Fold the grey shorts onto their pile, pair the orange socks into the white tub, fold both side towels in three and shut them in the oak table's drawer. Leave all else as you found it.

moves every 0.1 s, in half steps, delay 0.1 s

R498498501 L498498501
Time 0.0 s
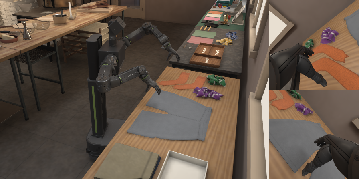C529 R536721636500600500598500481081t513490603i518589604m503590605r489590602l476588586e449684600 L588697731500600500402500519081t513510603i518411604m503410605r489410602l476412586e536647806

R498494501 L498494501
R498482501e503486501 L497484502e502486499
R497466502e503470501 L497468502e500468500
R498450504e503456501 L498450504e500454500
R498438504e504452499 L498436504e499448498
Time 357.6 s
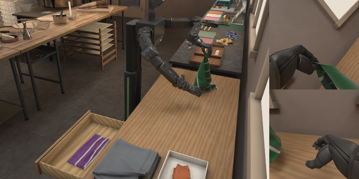C529 R618721635541571557585492449049t513509604i517570606m503570605r489570602l477572591e526643632 L646665678535588467437548561000t513469603i518461604m504465604r490461603l476460591e640627779

R486502473521516495500 L480500453500506500500
R486504473521516495500 L481500455500506500500
R486502473521516495500 L481498458501506502500
R489502484 L487498470
R495500493508506497500
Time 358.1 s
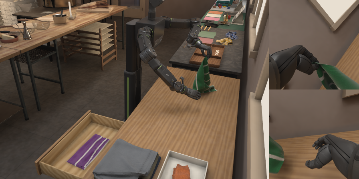C529 R615722628551560562578498438049t513509604i517570606m503570605r489570602l477572591e524646632 L641666668533588467439547564000t513469603i518461604m504465604r490461603l476460591e636627770

hold
R499498503500500500500
hold
hold
hold
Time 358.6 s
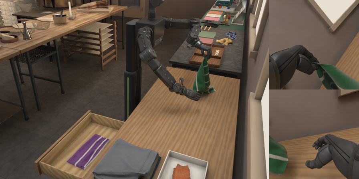C529 R615722627553557563577500436049t513509604i517570606m503570605r489570602l477572591e523647632 L641666666532588467440547565000t513469603i518461604m504465604r490461603l476460591e636628768

hold
hold
L499498506
hold
hold
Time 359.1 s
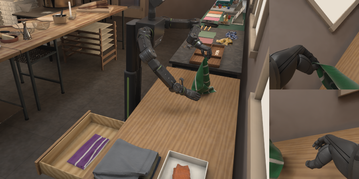C529 R615722627553557563577500436049t513509604i517570606m503570605r489570602l477572591e523647632 L641666665532588467440547565000t513469603i518461604m504465604r490461603l476460591e636628768

R498498504
hold
hold
hold
hold
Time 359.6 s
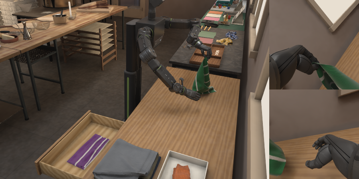C529 R615722627553557563577500436049t513509604i517570606m503570605r489570602l477572591e523647632 L641666666532588467440547565000t513469603i518461604m504465604r490461603l476460591e636628768

hold
hold
hold
hold
hold
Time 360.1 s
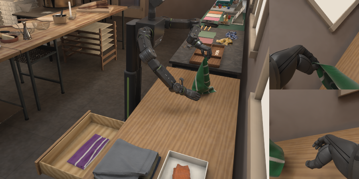C529 R615722627553557563577500436049t513509604i517570606m503570605r489570602l477572591e523647632 L641666666532588467440547565000t513469603i518461604m504465604r490461603l476460591e636628768

hold
hold
hold
hold
hold
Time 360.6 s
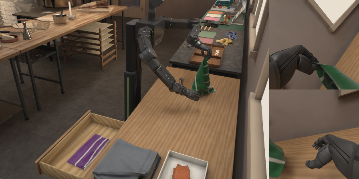C529 R615722627553557563577500436049t513509604i517570606m503570605r489570602l477572591e523647632 L641666666532588467440547565000t513469603i518461604m504465604r490461603l476460591e636628768

hold
hold
hold
hold
hold
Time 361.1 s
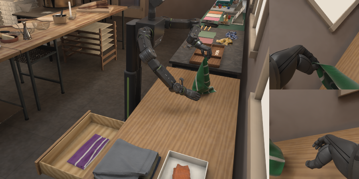C529 R615722627553557563577500436049t513509604i517570606m503570605r489570602l477572591e523647632 L641666666532588467440547565000t513469603i518461604m504465604r490461603l476460591e636628768

hold
hold
hold
hold
hold
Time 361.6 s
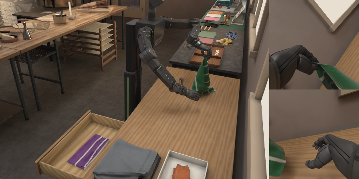C529 R615722627553557563577500436049t513509604i517570606m503570605r489570602l477572591e523647632 L641666666532588467440547565000t513469603i518461604m504465604r490461603l476460591e636628768

hold
hold
hold
hold
R499482491487494502500t500505500i500496500m500495500r500495500l500494500
R496464481473488504500e492476496
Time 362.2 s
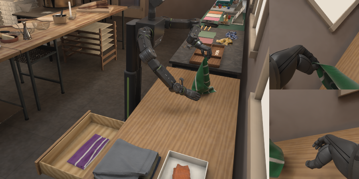C529 R615722627552557563577500436048t513509604i517570606m503570605r489570602l477571591e523647632 L641666666532588467440547565000t513469603i518461604m504465604r490461603l476460591e636628768

R496452473463484506500t500505500i500495500m500495500r500495500e489462495
R495450472458482507500t500503500i500498500m500499500r500497500e488460496
R497448471458482507500t501513498i500493499m500496499e491464497
R498450472458482507500t500502500i500498500m500499500
R499450474460482506500t500510498i500493499m500496499
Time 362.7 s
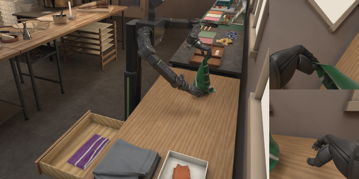C529 R614713620542575550584487448030t513520604i517562605m503563605r489564602l477566591e520640631 L641666666532588467440547565000t513469603i518461604m504465604r490461603l476460591e636628768

R496450473460482506500t499495501i500502500m500500501e497462499
R495450472460482506500e500464500
R495450472460482508500m500501500e498464501
R496450473460482508500
R496452473458482507500
